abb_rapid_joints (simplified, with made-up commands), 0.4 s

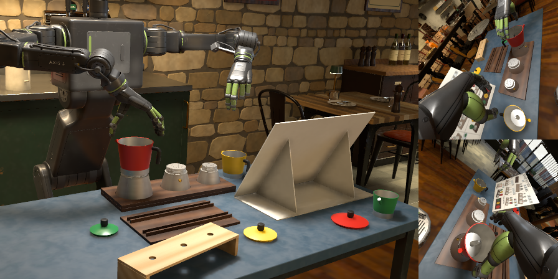R joints 90 47 -93 100 105 -54 -28, 478 -113 198, 0 -1 -100, 25 97 -1, 96, tips 15 -19 119, 21 113 120, 4 114 121, -13 114 118, -28 111 98. L joints 94 69 -88 108 101 -59 -13, 470 252 252, -1 0 -100, -64 76 1, 44, tips 16 -17 124, 23 -76 125, 6 -76 125, -10 -40 66, -21 -39 60. Torso joints 474. Base. Camera 1705 -847 567, -75 61 -26, 62 78 6
T_ROB_R: MoveAbsJ [89.8,47.1,-92.8,100.2,105.1,-53.6,-28.0], v10, fine, tool0;
T_ROB_R: g_MoveTo 96.0;
T_ROB_R: Set_thumb [15.3,-19.4,118.6];
T_ROB_R: Set_index [21.0,113.5,119.9];
T_ROB_R: Set_middle [4.1,113.7,121.0];
T_ROB_R: Set_ring [-12.7,114.0,117.5];
T_ROB_R: Set_little [-28.4,110.8,97.8];
T_ROB_L: MoveAbsJ [93.9,68.7,-87.8,107.5,100.7,-59.3,-12.7], v10, fine, tool0;
T_ROB_L: g_MoveTo 44.2;
T_ROB_L: Set_thumb [15.5,-17.2,124.2];
T_ROB_L: Set_index [23.4,-76.4,125.1];
T_ROB_L: Set_middle [6.2,-76.5,125.5];
T_ROB_L: Set_ring [-9.7,-40.2,66.0];
T_ROB_L: Set_little [-21.1,-39.3,59.7];
Set_torso [474.5];
Set_base [0.0,0.0,0.0];

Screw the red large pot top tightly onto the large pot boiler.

T_ROB_R: MoveAbsJ [82.1,33.8,-82.3,77.4,118.8,-84.2,-79.5], v300, fine, tool0;
T_ROB_R: Set_thumb [15.3,-19.2,118.4];
T_ROB_R: Set_index [21.2,113.3,120.1];
T_ROB_R: Set_middle [4.0,114.6,121.1];
T_ROB_R: Set_ring [-12.3,113.6,117.4];
T_ROB_R: Set_little [-27.9,110.1,98.2];
T_ROB_L: MoveAbsJ [93.8,68.8,-87.8,107.6,100.7,-59.2,-12.7], v10, fine, tool0;
T_ROB_L: g_MoveTo 44.7;
T_ROB_L: Set_thumb [15.1,-16.7,124.4];
T_ROB_L: Set_index [23.3,-76.5,125.1];
T_ROB_L: Set_middle [6.2,-76.7,125.5];
T_ROB_L: Set_ring [-9.7,-40.1,66.1];
T_ROB_L: Set_little [-20.6,-39.3,59.2];
Set_base [-0.1,0.0,0.0];
